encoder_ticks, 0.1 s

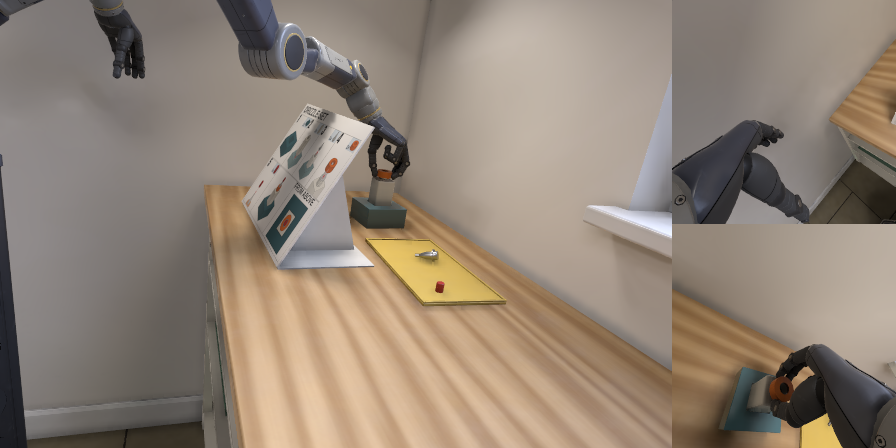R joints 5 52 -2 28 -32 -62 69, 674 -339 969, 0 1 -100, 49 -87 0, 29, tips 14 24 124, 24 67 125, 7 69 125, -10 41 57, -22 41 52. L joints 62 43 -93 131 11 -109 70, 387 200 1131, 0 0 -100, -91 -42 0, 96, tips 15 12 123, 21 -106 124, 4 -106 125, -13 -107 122, -28 -104 102. Torso joints 788. Base. Camera -421 -699 1184, 88 38 -30, 43 -90 12
2104,2643,2022,2365,1679,1339,2828,29,14,24,124,24,67,125,7,69,125,-10,41,57,-22,41,52,2751,2540,994,3542,2174,812,2841,96,15,12,123,21,-106,124,4,-106,125,-13,-107,122,-28,-104,102,788,0,0,2048

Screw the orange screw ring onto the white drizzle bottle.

2094,2671,2022,2319,1660,1317,2898,30,14,23,124,24,69,125,7,70,125,-9,40,58,-21,40,52,2751,2540,994,3544,2173,810,2842,96,15,12,123,21,-106,124,4,-106,125,-13,-107,122,-28,-104,102,788,0,0,2048
